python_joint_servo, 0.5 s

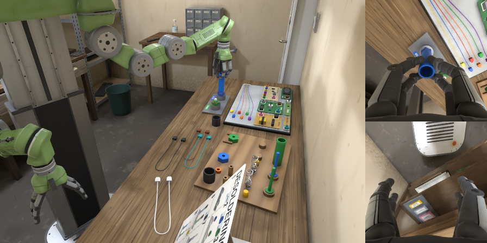R joints -14 -55 56 111 121 147 50, 272 -145 795, 0 0 -100, 9 100 0, 126, tips 18 -74 147, 18 74 147, -18 74 147, -18 -74 147. L joints 80 49 42 16 130 134 -144, 180 789 949, -1 0 -100, 97 -24 -1, 4, tips 20 9 145, 18 -11 145, -18 -9 145, -18 10 145. Torso joints 640. Base. Camera 959 -232 1427, -63 58 -51, 69 72 -3
right.servo_j([-0.252, -0.964, 0.985, 1.942, 2.109, 2.568, 0.873])
right.gripper.move(0.126)
right.move_thumb(0.018, -0.074, 0.147)
right.move_index(0.018, 0.074, 0.147)
right.move_middle(-0.018, 0.074, 0.147)
right.move_ring(-0.018, -0.074, 0.147)
left.servo_j([1.400, 0.849, 0.726, 0.279, 2.263, 2.347, -2.513])
left.gripper.move(0.004)
left.move_thumb(0.020, 0.009, 0.145)
left.move_index(0.018, -0.011, 0.145)
left.move_middle(-0.018, -0.009, 0.145)
left.move_ring(-0.018, 0.010, 0.145)
torso.move(0.640)
base.move(0.000, 0.000, 0.000)

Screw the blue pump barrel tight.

left.servo_j([1.401, 0.853, 0.721, 0.279, 2.265, 2.347, -2.513])
left.gripper.move(0.011)
left.move_thumb(0.020, 0.014, 0.146)
left.move_index(0.018, -0.014, 0.146)
left.move_middle(-0.018, -0.012, 0.145)
left.move_ring(-0.018, 0.013, 0.146)
